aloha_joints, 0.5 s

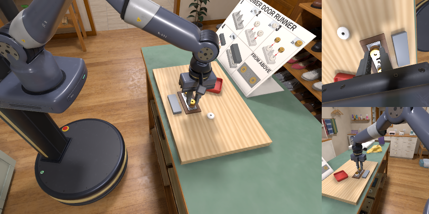R joints 3 59 53 0 68 -112, 654 -35 69, -1 0 -100, -95 -32 1, 21. Torso joints 520. Base. Camera 579 -497 567, -6 64 -77, 99 11 2
[0.060, 1.029, 0.932, 0.003, 1.189, -1.956, 0.19, 0.520, 0.000, 0.000, 0.000]

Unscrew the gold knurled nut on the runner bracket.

[0.060, 1.033, 0.923, 0.001, 1.201, -2.639, 0.32, 0.520, 0.000, 0.000, -0.001]
